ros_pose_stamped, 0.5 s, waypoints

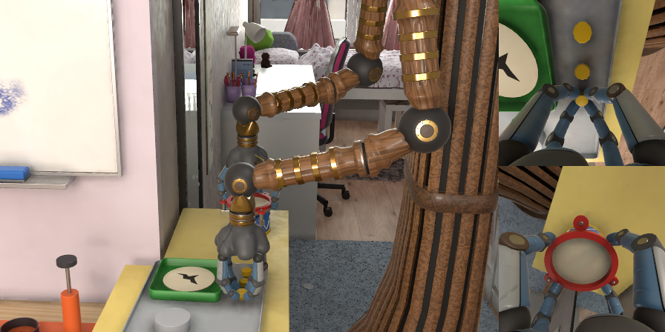R 429 -89 91, -2 -6 -100, 97 -23 0, 129, tips 0 -77 179, 74 -1 179, -1 71 178, -74 -2 179. L 394 334 29, 0 0 -100, -68 -73 0, 20, tips 0 20 177, 20 1 177, 0 -20 177, -19 0 178. Camera 209 1738 829, 11 -94 -32, -99 -12 0
right_pose: {position: {x: 0.4292, y: -0.0890, z: 0.0912}, orientation: {x: 0.784, y: 0.620, z: -0.028, w: 0.019}}
right_gripper: {position: 0.1291}
right_thumb: {thumb_x: 0.0000, thumb_y: -0.0772, thumb_z: 0.1787}
right_index: {index_x: 0.0736, index_y: -0.0006, index_z: 0.1787}
right_middle: {middle_x: -0.0009, middle_y: 0.0714, middle_z: 0.1780}
right_ring: {ring_x: -0.0740, ring_y: -0.0016, ring_z: 0.1788}
left_pose: {position: {x: 0.3942, y: 0.3345, z: 0.0294}, orientation: {x: -0.931, y: 0.365, z: 0.000, w: 0.000}}
left_gripper: {position: 0.0196}
left_thumb: {thumb_x: 0.0000, thumb_y: 0.0196, thumb_z: 0.1773}
left_index: {index_x: 0.0197, index_y: 0.0006, index_z: 0.1775}
left_middle: {middle_x: 0.0001, middle_y: -0.0196, middle_z: 0.1770}
left_ring: {ring_x: -0.0195, ring_y: 0.0001, ring_z: 0.1776}

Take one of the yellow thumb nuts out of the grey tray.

right_pose: {position: {x: 0.4294, y: -0.0890, z: 0.0923}, orientation: {x: 0.784, y: 0.619, z: -0.025, w: 0.019}}
right_gripper: {position: 0.1313}
right_thumb: {thumb_x: 0.0000, thumb_y: -0.0782, thumb_z: 0.1787}
right_index: {index_x: 0.0750, index_y: -0.0005, index_z: 0.1787}
right_middle: {middle_x: -0.0009, middle_y: 0.0728, middle_z: 0.1782}
right_ring: {ring_x: -0.0755, ring_y: -0.0017, ring_z: 0.1790}
left_pose: {position: {x: 0.3943, y: 0.3343, z: 0.0408}, orientation: {x: -0.931, y: 0.365, z: 0.000, w: 0.001}}
left_gripper: {position: 0.0047}
left_thumb: {thumb_x: 0.0000, thumb_y: 0.0048, thumb_z: 0.1685}
left_index: {index_x: -0.0040, index_y: -0.0004, index_z: 0.1627}
left_middle: {middle_x: 0.0001, middle_y: 0.0024, middle_z: 0.1639}
left_ring: {ring_x: 0.0040, ring_y: 0.0001, ring_z: 0.1629}
